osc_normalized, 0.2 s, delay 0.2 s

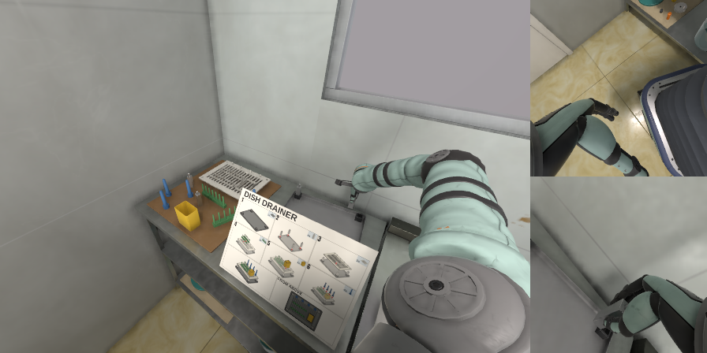R 397 -717 930, 2 0 -100, 44 -90 1, 16, tips 13 24 104, 18 52 105, 3 53 105. L 86 275 538, -56 -40 -73, -67 -29 68, 81, tips 13 10 103, 18 -89 104, 3 -90 105. Base. Head -34 35. Camera 79 -52 1504, 66 -46 -59, -57 -82 2

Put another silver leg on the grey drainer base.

[-0.053, -0.073, -0.116, 0.000, 0.000, 0.000, 0.97, 0.000, 0.000, 0.000, 0.000, 0.000, 0.000, 0.000, 0.000, 0.000, 0.000, 0.000, 0.000, 0.000, 0.000, 0.000, -1.00, 0.000, 0.000, 0.000, 0.000, 0.000, 0.000, 0.000, 0.000, 0.000, 0.000, 0.000, 0.000, 0.000, 0.000]
